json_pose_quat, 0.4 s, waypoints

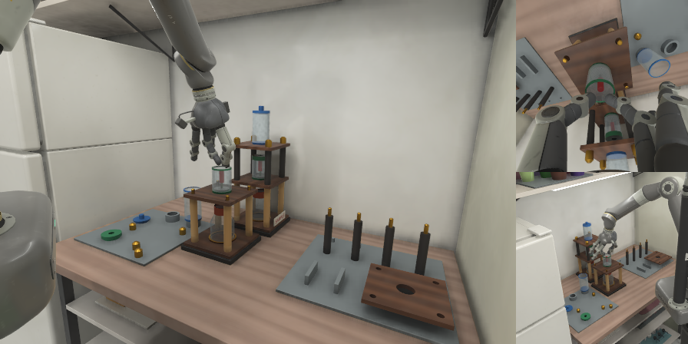R 570 324 275, 28 8 -96, -12 99 4, 14, tips 0 -23 176, 30 105 173, 0 15 178, -30 100 175. Base. Camera 187 -419 417, 56 80 -21, 82 -57 2
{"arm": {"position": [0.570, 0.324, 0.275], "rotation": [0.145, -0.059, 0.987, 0.031], "gripper": 0.014, "thumb": [0.000, -0.023, 0.176], "index": [0.030, 0.105, 0.173], "middle": [0.000, 0.015, 0.178], "ring": [-0.030, 0.100, 0.175]}, "base": [0.000, 0.000, 0.000]}

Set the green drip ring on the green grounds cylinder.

{"arm": {"position": [0.537, 0.349, 0.285], "rotation": [0.133, -0.079, 0.987, 0.032], "gripper": 0.016, "thumb": [0.000, -0.021, 0.176], "index": [0.030, 0.120, 0.161], "middle": [0.000, 0.018, 0.178], "ring": [-0.030, 0.119, 0.161]}}
